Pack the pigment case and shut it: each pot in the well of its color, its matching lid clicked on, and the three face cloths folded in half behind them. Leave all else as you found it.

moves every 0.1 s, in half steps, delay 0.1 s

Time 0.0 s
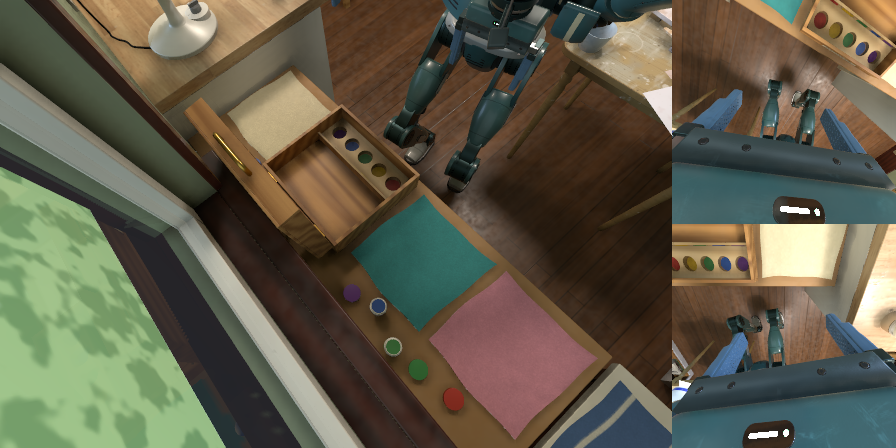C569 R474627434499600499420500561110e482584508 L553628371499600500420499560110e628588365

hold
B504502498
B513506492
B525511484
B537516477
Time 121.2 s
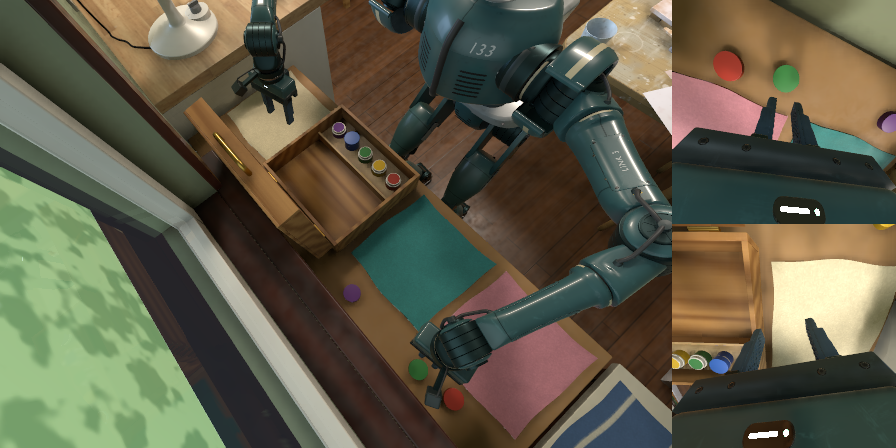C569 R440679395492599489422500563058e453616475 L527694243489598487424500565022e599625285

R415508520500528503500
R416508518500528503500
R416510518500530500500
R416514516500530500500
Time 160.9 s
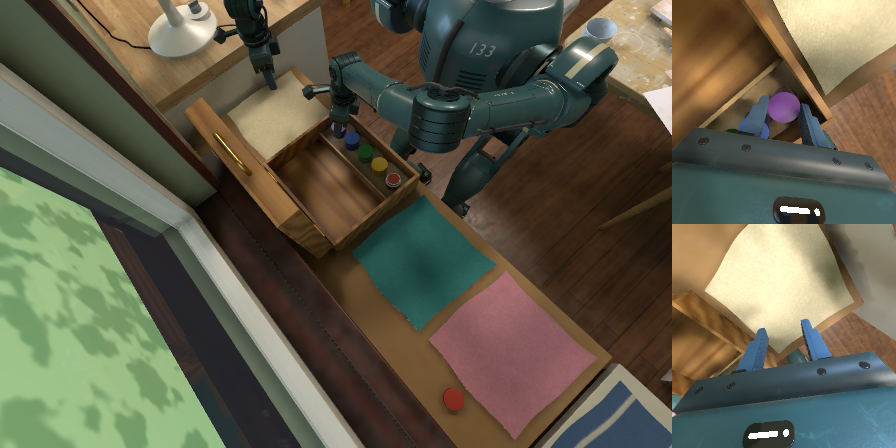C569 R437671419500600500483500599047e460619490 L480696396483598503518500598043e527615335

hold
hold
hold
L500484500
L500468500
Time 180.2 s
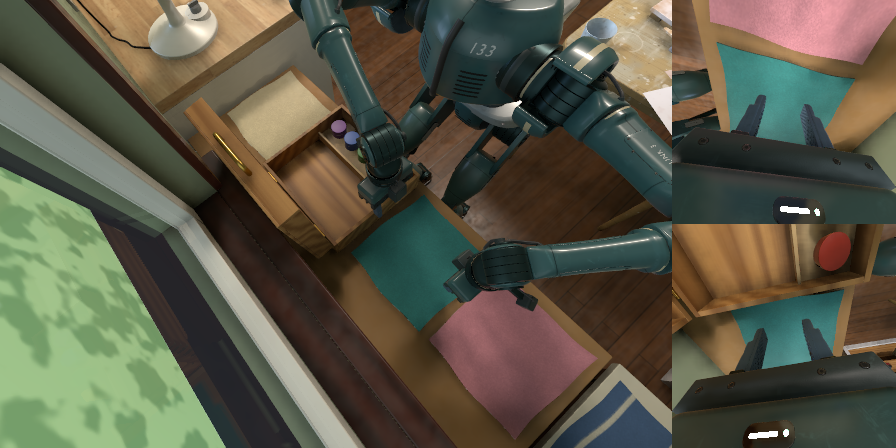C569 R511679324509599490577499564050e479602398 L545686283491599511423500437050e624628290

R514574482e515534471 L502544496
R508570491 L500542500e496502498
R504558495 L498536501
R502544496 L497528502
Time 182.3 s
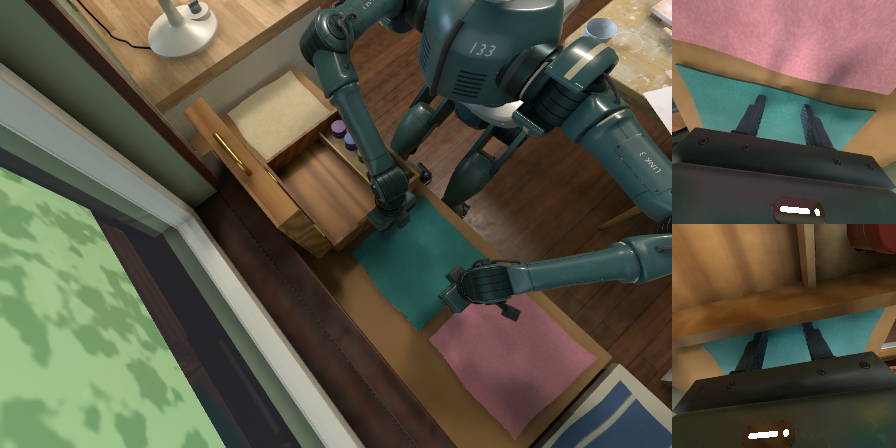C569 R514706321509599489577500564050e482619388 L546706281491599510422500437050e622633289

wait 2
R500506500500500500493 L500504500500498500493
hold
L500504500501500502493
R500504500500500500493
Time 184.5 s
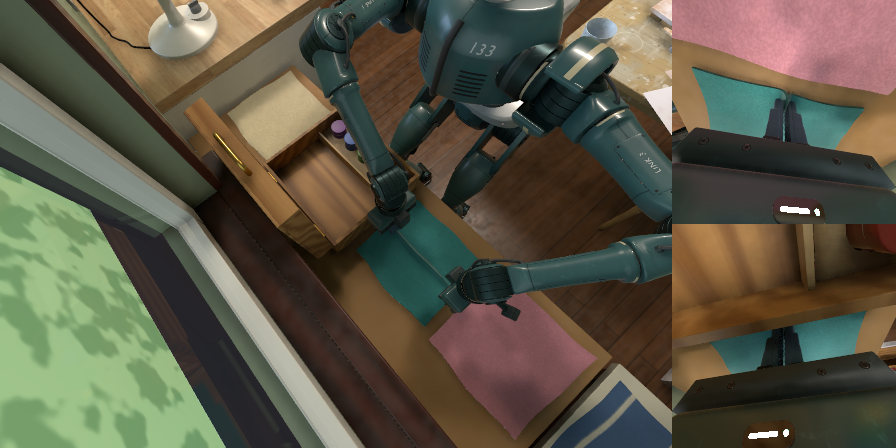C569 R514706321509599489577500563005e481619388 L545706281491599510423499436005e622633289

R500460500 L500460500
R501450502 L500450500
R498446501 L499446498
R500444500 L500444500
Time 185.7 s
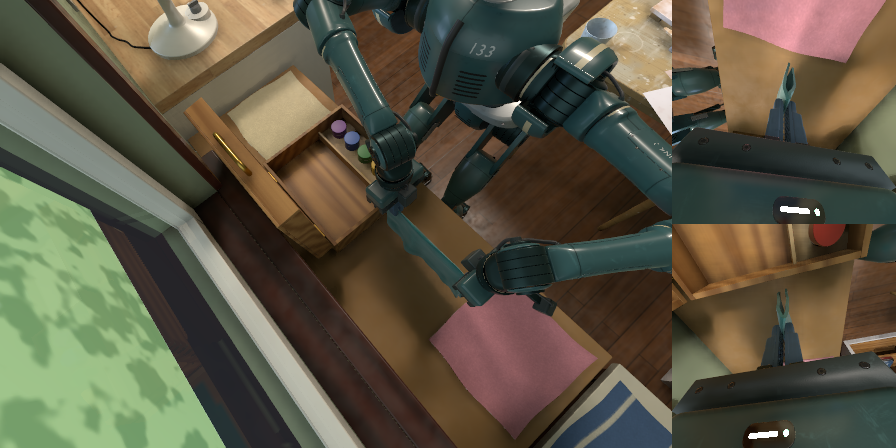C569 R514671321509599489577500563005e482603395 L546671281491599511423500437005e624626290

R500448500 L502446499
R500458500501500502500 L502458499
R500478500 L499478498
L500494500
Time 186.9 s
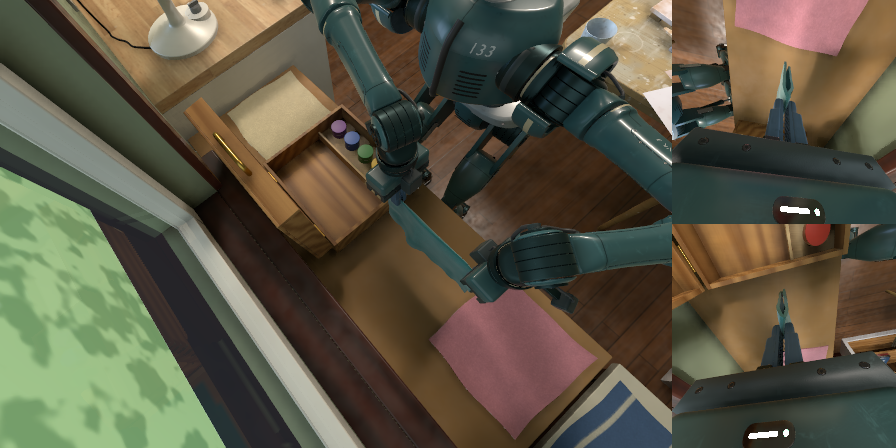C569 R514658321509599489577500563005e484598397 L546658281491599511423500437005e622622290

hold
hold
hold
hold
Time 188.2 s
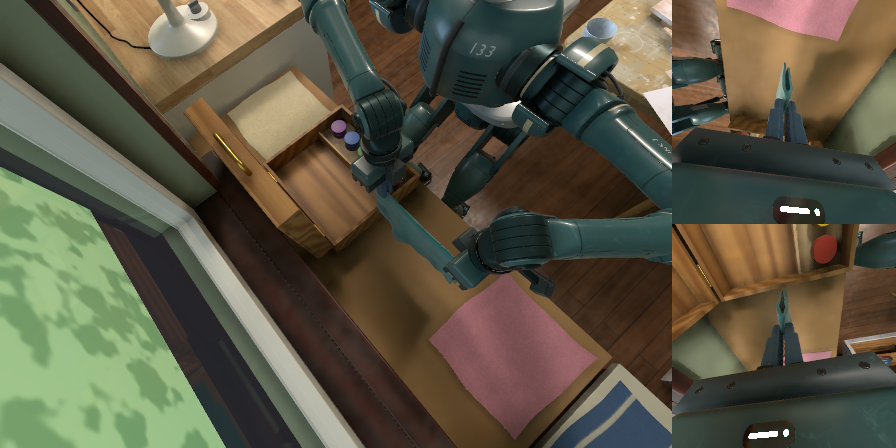C569 R506658326507599487577503564005e478596403 L538658287489599509423498437005e617620289

R441500542496500505500 L444498542496500505500
R440500543496500505500 L441498542495500506500
R440500543496500505500 L440500543495500506500
R440498543496500505500e474492558 L440500543495500506500
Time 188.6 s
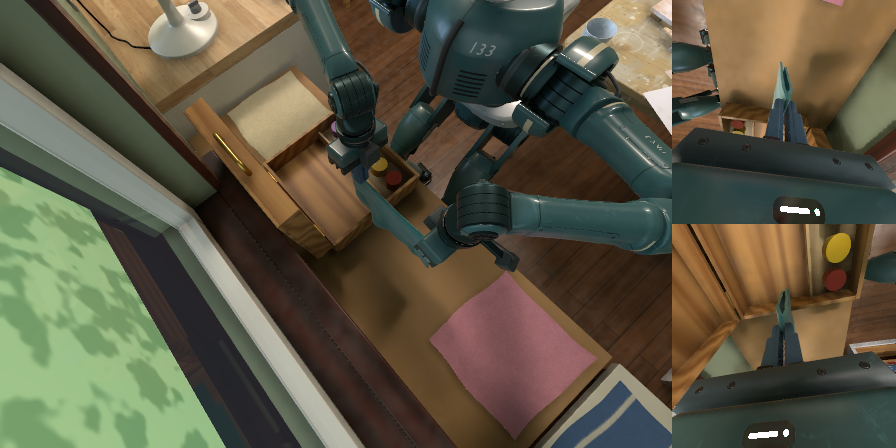C569 R494659335503599484577508563005e470595415 L526658296486599506423493437005e609615289

R438498544496500505500 L440500543495500506500
R438500544496500505500 L440500543495500506500e445474507
R438500544496500505500 L440498543496500505500
R440500543498500507500 L439498542496500505500
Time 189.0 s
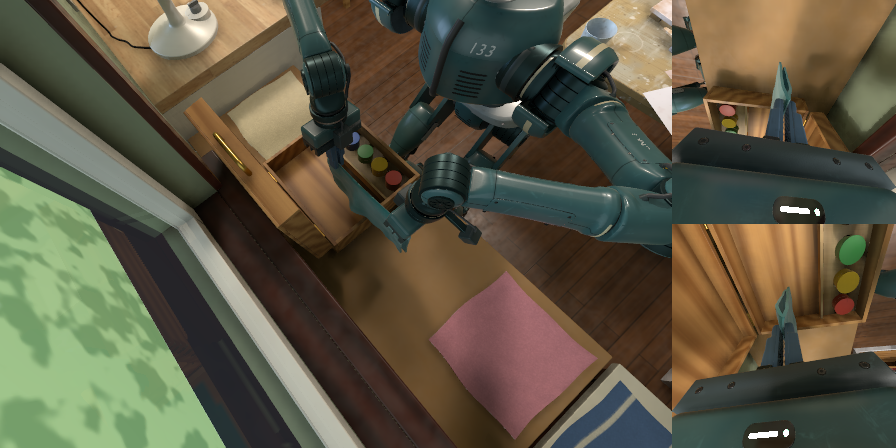C569 R481658345500598481577512563005e464594427 L513659306482598503423488437005e597610289

R440500543498500507500 L439500542495500506500
R440500543496500505500 L440500543495500506500
R438500544496500505500 L440498543495500506500
R438500544495500506500e489508558 L439498542495500506500e443480524
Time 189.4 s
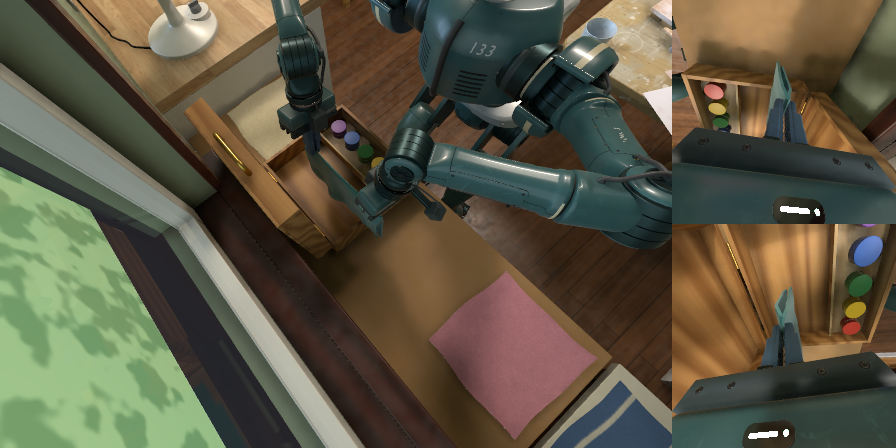C569 R468658354496597478576517563005e459596440 L500659316478598500424483438005e584607292

R439500542495500506500 L437500540495500506500
R437506533495500506500 L435506534493498508500
R434516522494500509500 L434514522493498510500
R440526500491500512500 L442526499491500512500
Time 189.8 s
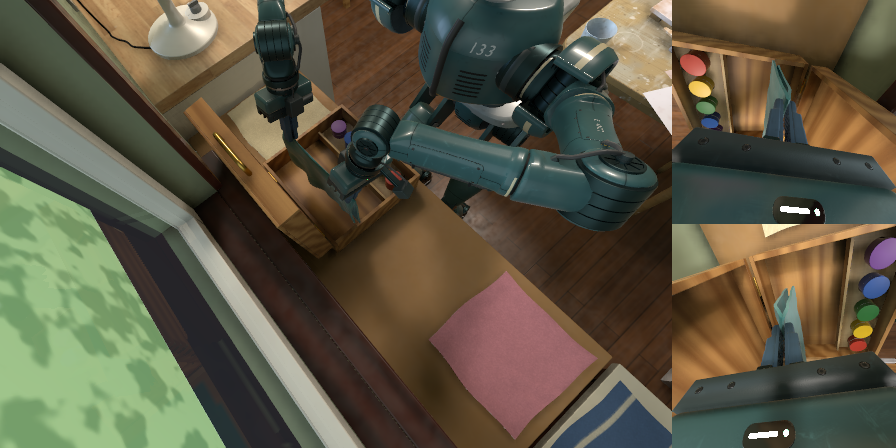C569 R454659363492596474575523562005e457599452 L486659325474597496425477438005e570603297

R452532483491500512500 L453532481490502513500
R467536477493500510500 L465538477493500510500
R478540481495500506500 L477540480495500506500
R487540490e496508488 L488540487495500504500
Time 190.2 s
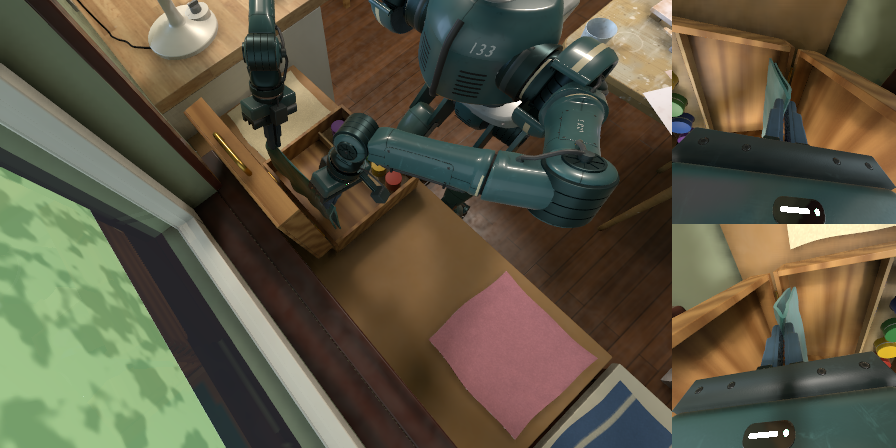C569 R444666361484594469573532561005e454603452 L476666323467594491427468440005e563606299

R494540495498500501500 L494540492
R499534498 L498536497
R500528500 L499528498
R498514501 L499514498
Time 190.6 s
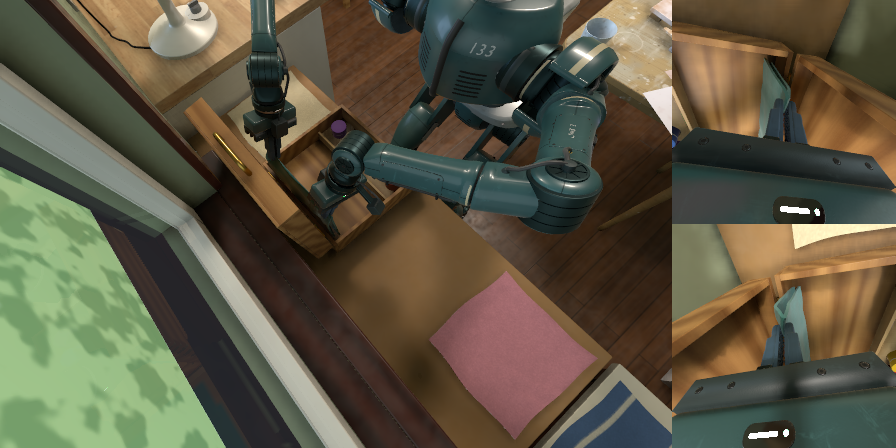C569 R442674360483593468572534560005e453606450 L474674321465593489427466440004e561610298

R500504500
L500500500
Le500494503
hold
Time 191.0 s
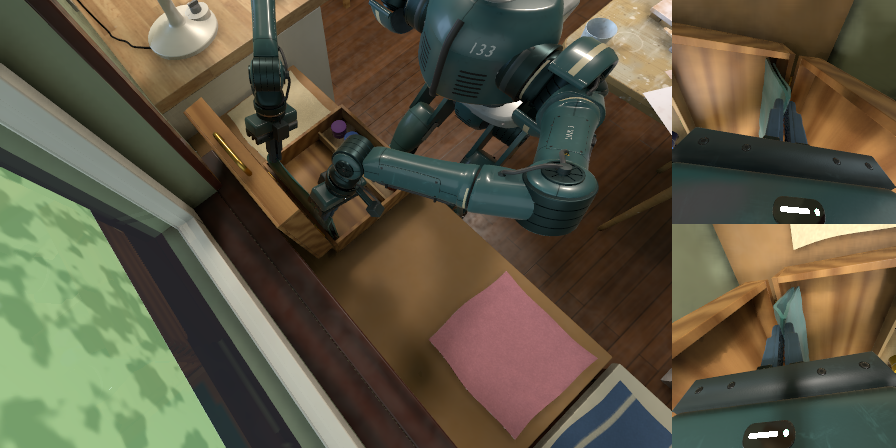C569 R442676360483593468572534560005e453607450 L473676321465593489427466440004e561611298

hold
hold
hold
R500500500498500501500
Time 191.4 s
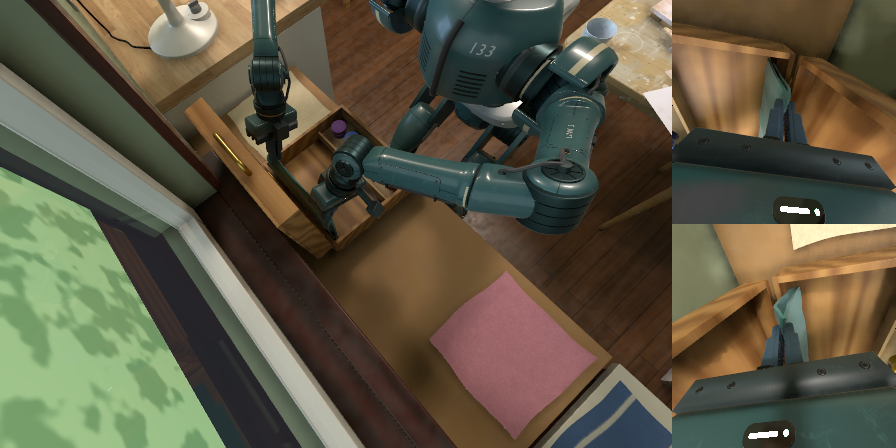C569 R442676360483593468573534560005e453606450 L473676321465593489427466440004e561610298

hold
hold
hold
R509506508 L510508507
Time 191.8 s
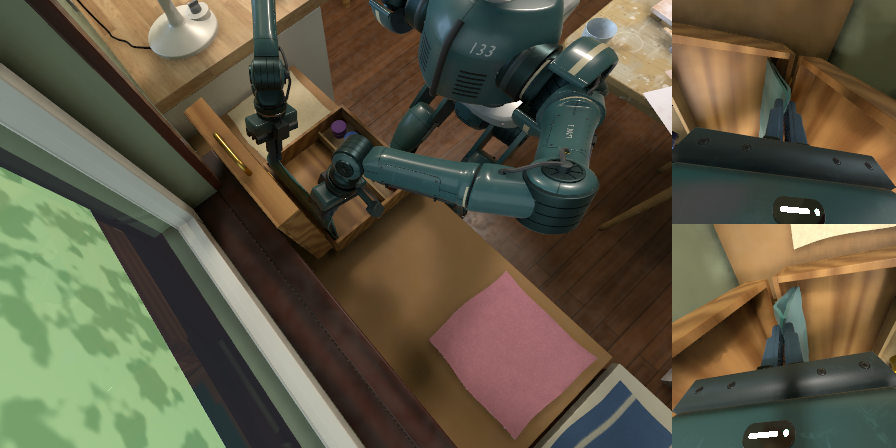C569 R442676360483593467572534560005e453607450 L473676321465593489427466440004e561610298

R516514515 L518514514
R522518519 L522518519
R522520519 L522518519
R522522519e495512514 L523520517
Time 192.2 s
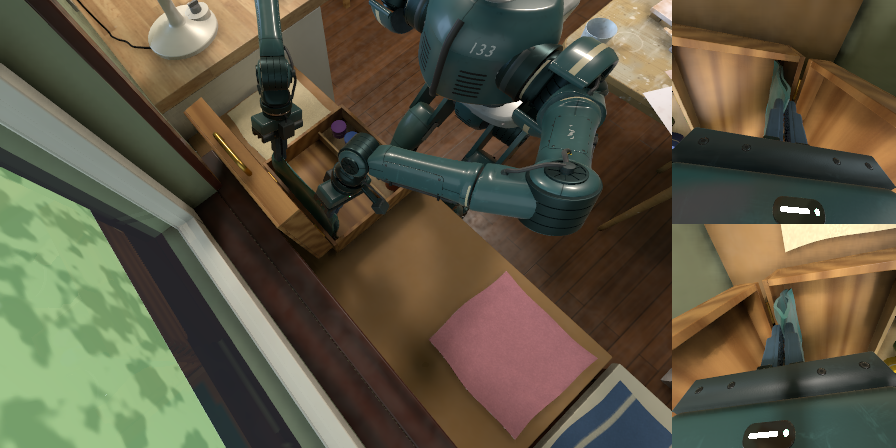C569 R445679362483593467572534560005e453607452 L477679324465593489427466440004e562611298

R523522520e492522516 L525522519
R523524520e492520513 L523526520
R522524519 L522526519
R522526519 L522524519
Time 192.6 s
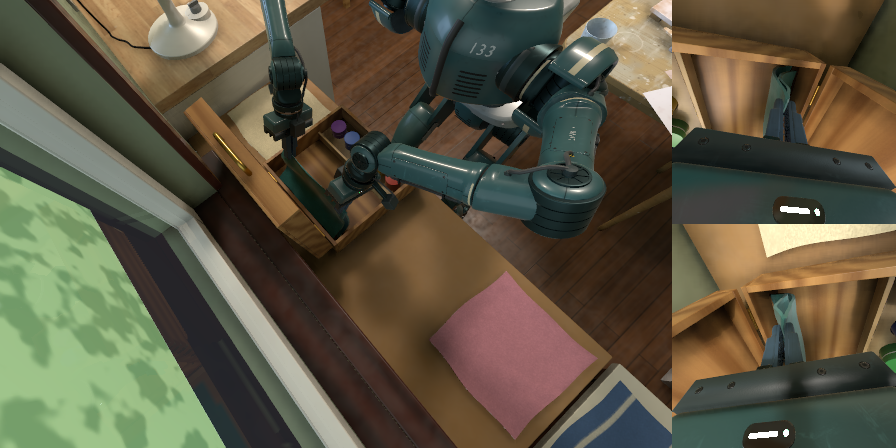C569 R450684367483593467572534560005e451610455 L482684328465593489427466440004e563611297

R523526520502500499500 L522526519
R522526519 L522526519502500499500
R522526519e496516505 L523526517
R520526517502500499500e493528510 L523526517e499504498
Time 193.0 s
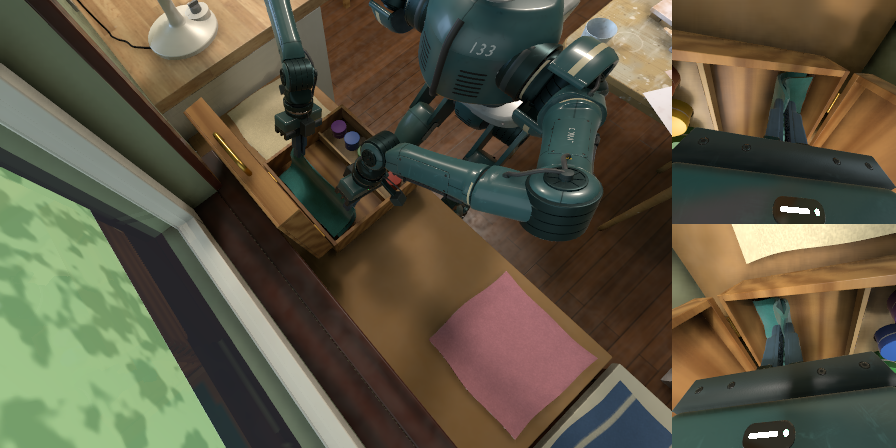C569 R455689371483593468573534560005e451612457 L486689332466593489427467440004e563613296

R520526517e492526509 L520526517502500499500e497502502
R519524515 L518524517
R518522514502500499500 L516522515502500499500
R516522515 L516520515
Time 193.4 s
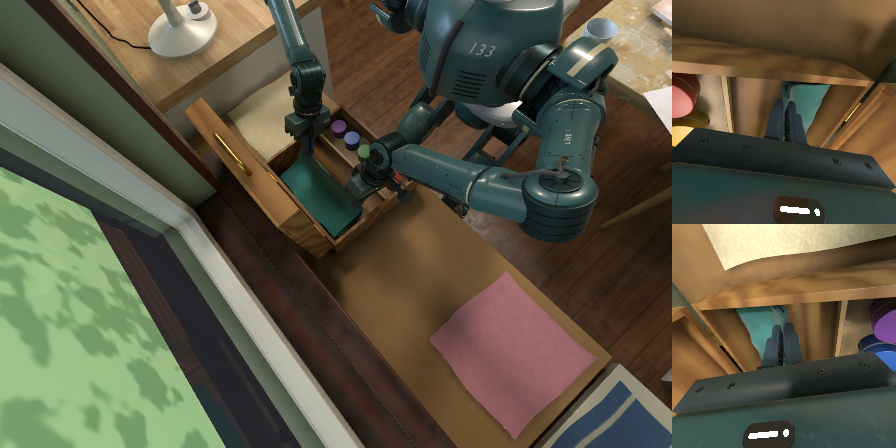C569 R459695374484594469573533560005e449617459 L491695335467594490427468440004e563614296

R516522515 L518520514502500499500
R515518514500500497500 L515520514
R513516510 L513518510
R508510507 L508510507
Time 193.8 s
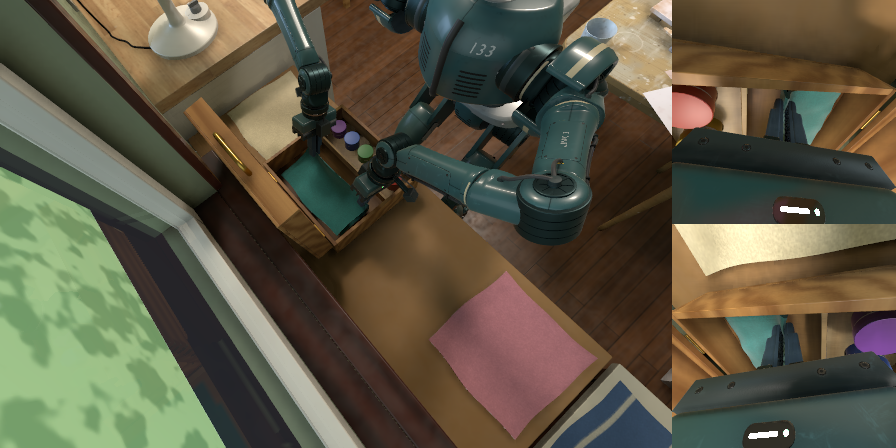C569 R463699377485594470573531561005e449619459 L494699338467594491427469440005e562616296

hold
hold
R500500500
R500500500500500500517 L500500500502500499517
hold
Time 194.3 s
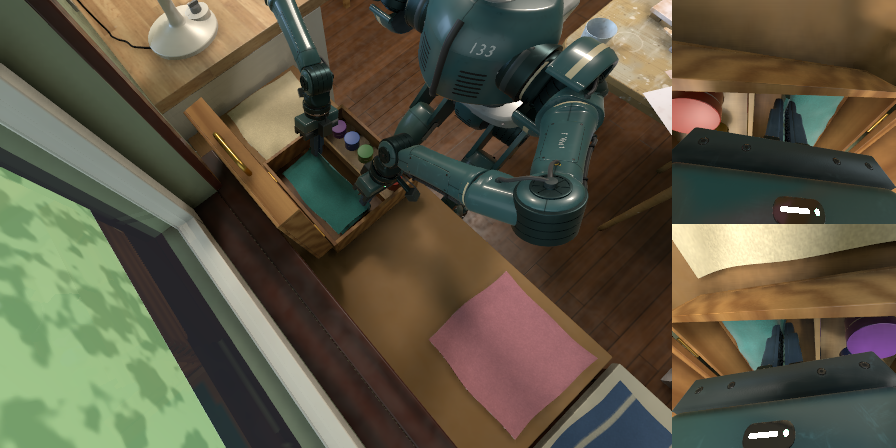C569 R464701378486594470573531561005e449619460 L495701339467594491427469440005e561616296

L500500500500500500500
hold
hold
hold
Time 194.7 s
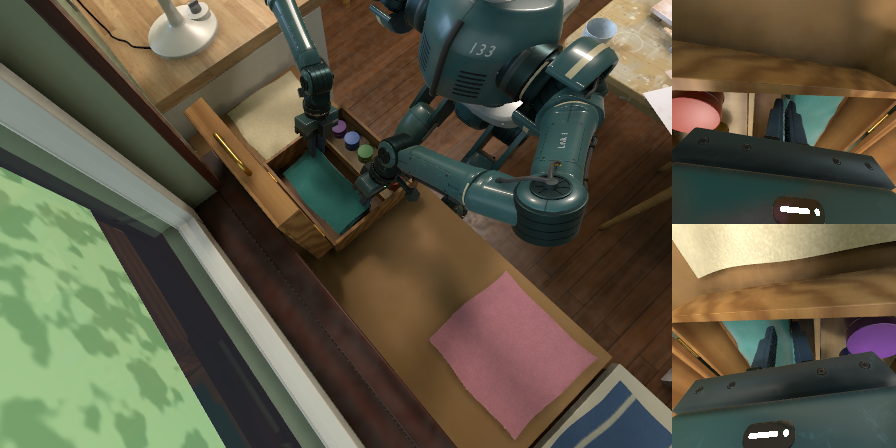C569 R464701378486594470573531561022e449619460 L495701339468594492427469439009e562616296

hold
hold
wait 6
R502490503 L504490502
R506478505 L505478504
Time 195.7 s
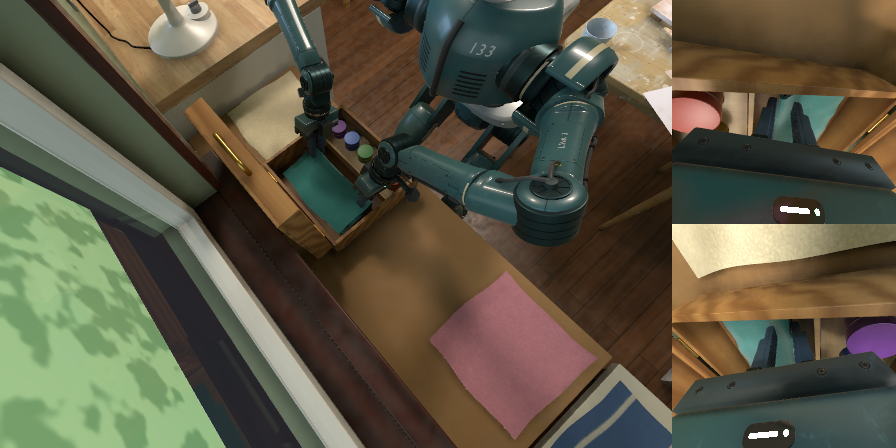C569 R464701378486594470573531561022e449619460 L495701339468594491427469439022e561616296

R506470505 L506470505
R505468504502500499500 L505468504500500497500
R502460503506500495500 L504460502504500495500
R501452502508500491500 L503452500508500491500
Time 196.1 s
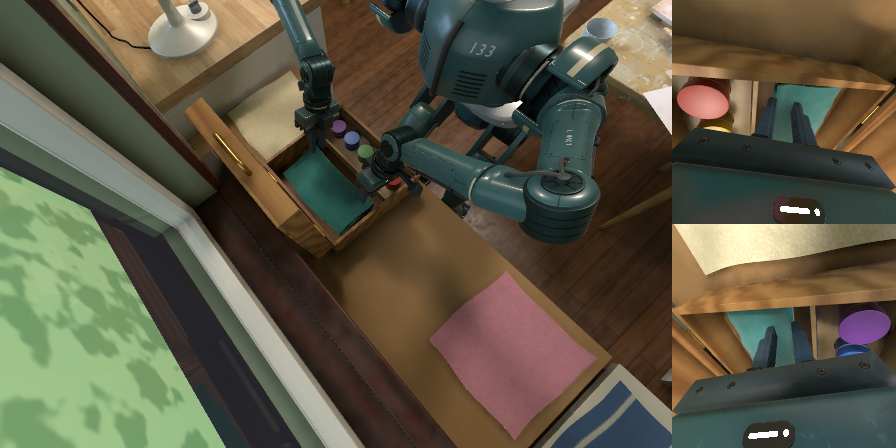C569 R465695379486594470573530561022e450617462 L497695340468594492426470439022e564613296

R500442500510502487500e510470503 L500442500510500487500
R500436500512502486500e512468499 L500438500511500484500
R502434499512500486500 L500434500512500486500
R502436499512498486500 L502436499512500486500
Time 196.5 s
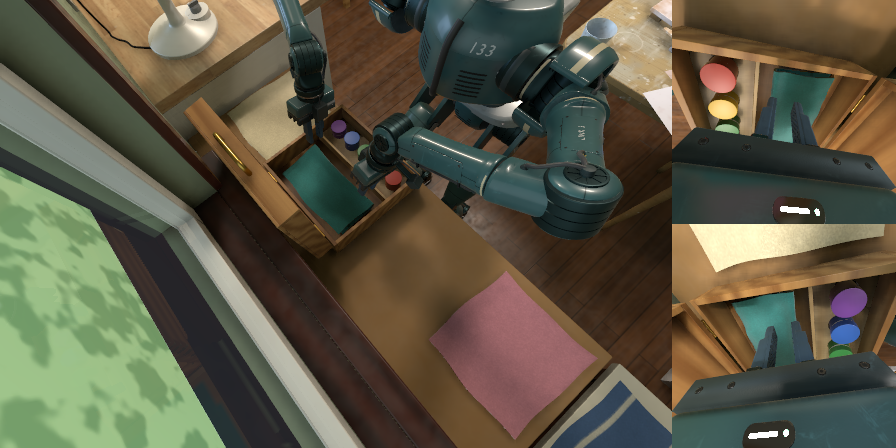C569 R465683379494597477576519562022e452611463 L497683341476597498424481438022e567609296

R500444500512500489500 L500444500509500488500e505482506
R500456500508500491500 L500458500507500490500e500484507
R500476500504500495500 L500476500
hold
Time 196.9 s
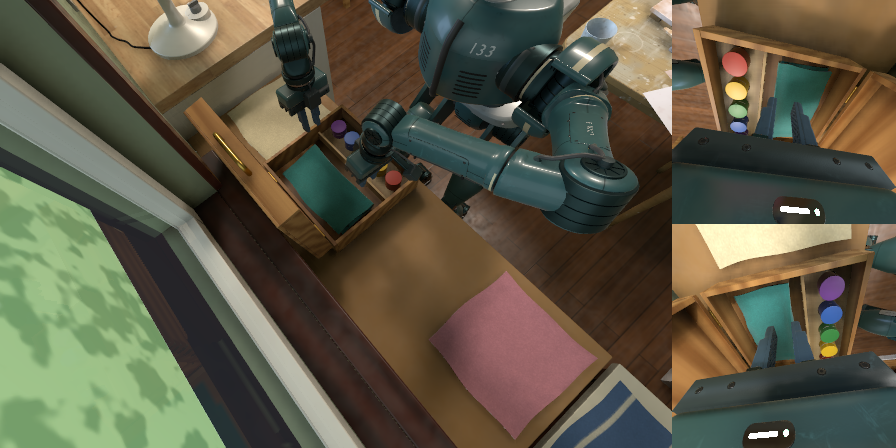C569 R465670379503599484577508563022e453608461 L497670341485599506423492437022e569606297

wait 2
R500500500
L500500500
B499503500
B499508500
B500513500
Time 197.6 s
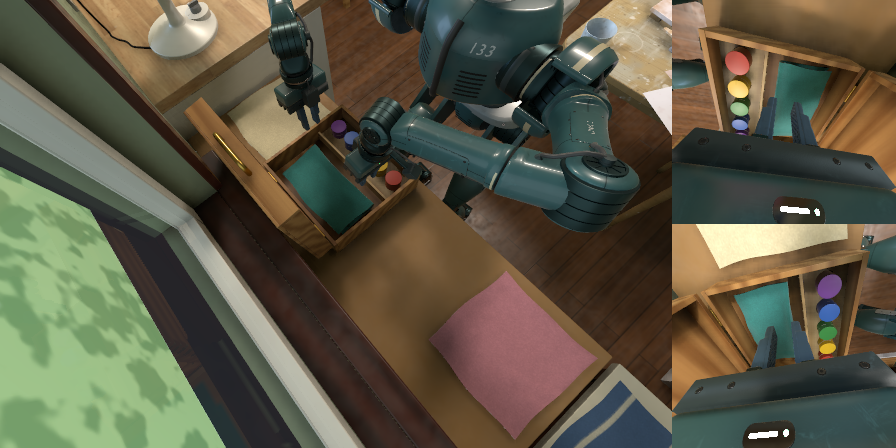C569 R466670379504599485577507563022e453607461 L497670341486599506423493437022e569605297

B500517500
B500521500
B499524500
B499527500
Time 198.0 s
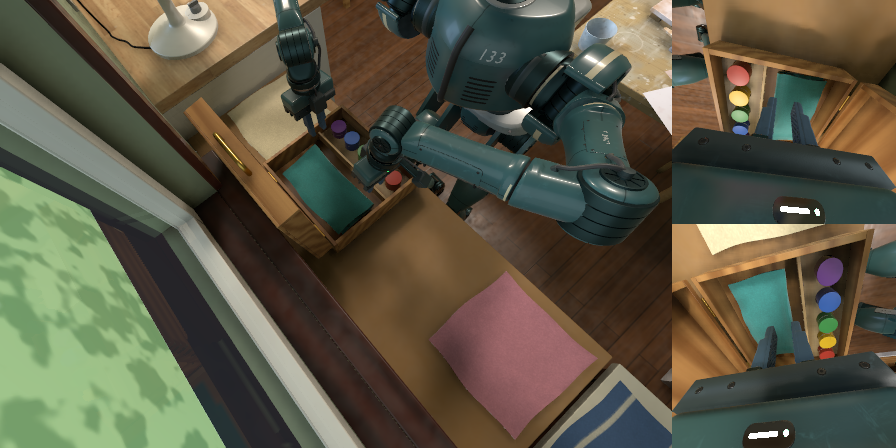C569 R470670374504599485577507563022e458607456 L502669335486599506423493437022e573605292

B499530501
B500532501
B500534500
B499536500
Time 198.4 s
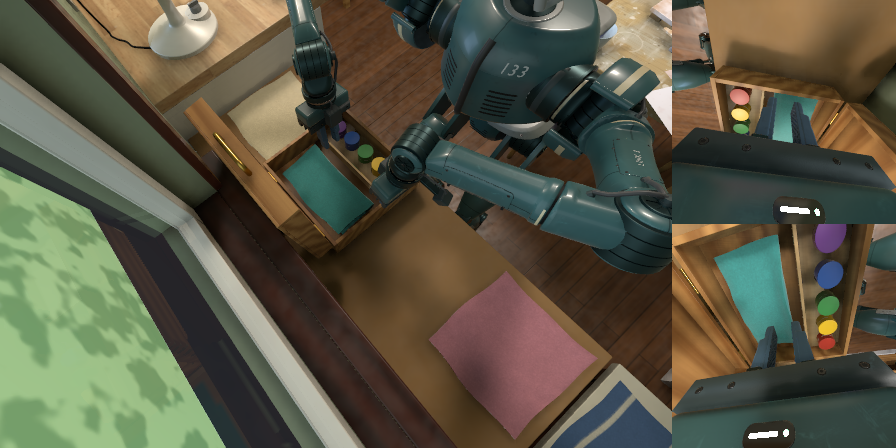C569 R479670364504599485577507564022e466607446 L511669325486599506423493436022e582605282

B499537500
B499537500
B499538500
B499538500
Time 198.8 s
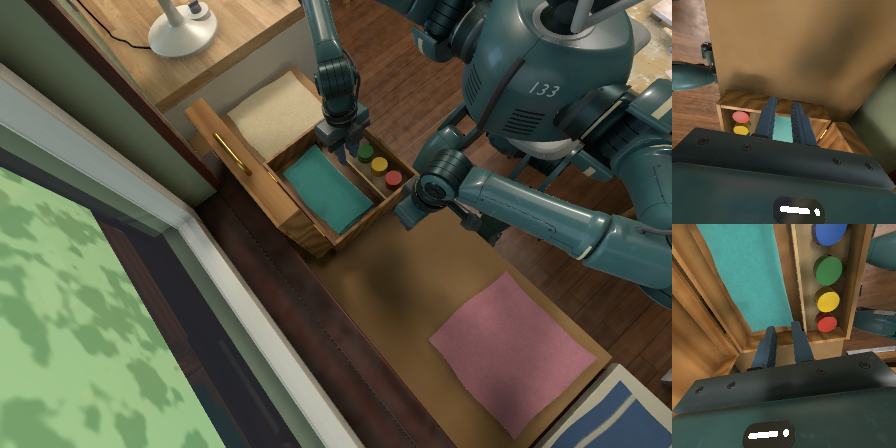C569 R489670352504599485577507563022e477607434 L521669313486599506423493437022e592605270

B500537500
B500535500
B499533501
B499531501
